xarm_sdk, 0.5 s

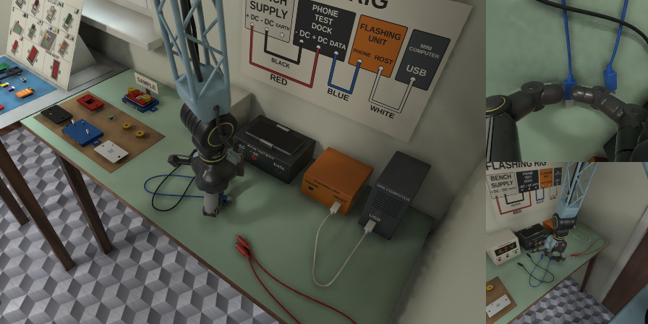R 609 -30 15, 15 10 -98, 81 56 18, 6, tips 0 -16 158, 30 125 157, 0 14 160, -30 124 157. Camera 248 -457 676, 52 50 -69, 71 -70 3
arm.set_servo_cartesian([608.7, -29.6, 14.5, 169.9, 0.2, 124.4])
arm.set_gripper_position(32)
arm.move_thumb(0.0, -15.5, 157.8)
arm.move_index(30.3, 124.8, 157.0)
arm.move_middle(0.0, 13.6, 160.1)
arm.move_ring(-30.3, 124.3, 157.2)

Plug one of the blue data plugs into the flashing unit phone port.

arm.set_servo_cartesian([614.6, -23.8, 12.8, 169.9, 0.2, 124.4])
arm.set_gripper_position(89)
arm.move_thumb(0.0, -20.6, 157.8)
arm.move_index(30.3, 124.7, 157.1)
arm.move_middle(0.0, 19.1, 159.9)
arm.move_ring(-30.3, 124.6, 156.8)
